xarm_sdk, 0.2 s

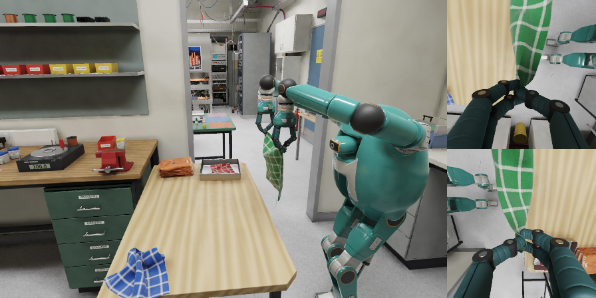R 475 -145 345, 0 1 -100, 100 1 0, 0, tips 0 -2 141, 12 6 145, -12 6 144. L 475 117 342, 0 0 -100, -100 -1 0, 0, tips 0 0 140, 12 -8 145, -12 1 142. Base. Camera 826 1054 668, -11 -94 -32, -99 12 -2
right.set_servo_cartesian([475.4, -144.7, 345.3, 179.8, -0.4, 90.5])
right.set_gripper_position(0)
right.move_thumb(0.0, -1.9, 140.8)
right.move_index(11.5, 6.0, 145.1)
right.move_middle(-11.5, 5.7, 144.4)
left.set_servo_cartesian([474.5, 117.4, 342.4, 179.9, -0.2, -89.7])
left.set_gripper_position(0)
left.move_thumb(0.0, 0.3, 140.0)
left.move_index(11.5, -8.2, 145.2)
left.move_middle(-11.5, 1.3, 141.7)
base.move(0.0, 0.0, 0.0)

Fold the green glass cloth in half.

right.set_servo_cartesian([479.0, -143.8, 344.3, 180.0, -0.3, 90.5])
right.move_thumb(0.0, 18.2, 127.6)
right.move_index(11.5, -13.8, 134.1)
right.move_middle(-11.5, -13.2, 134.4)
left.set_servo_cartesian([477.9, 118.5, 340.9, 179.7, -0.3, -89.7])
left.move_thumb(0.0, -17.0, 128.4)
left.move_index(11.5, 13.6, 133.5)
left.move_middle(-11.5, 13.6, 134.7)
base.move(-5.8, -1.3, 0.0)
